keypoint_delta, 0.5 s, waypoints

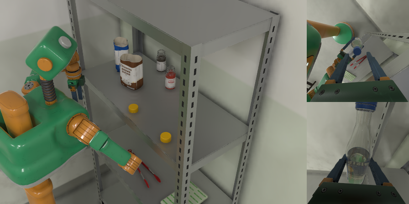R -350 1090 1239, -54 31 78, 82 -1 57, 64. L -344 918 1236, 0 100 1, 10 -1 99, 56. Camera 1908, 0 60 80, 100 1 0

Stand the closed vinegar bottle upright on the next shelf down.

R500546499507500506491500495 L500547500
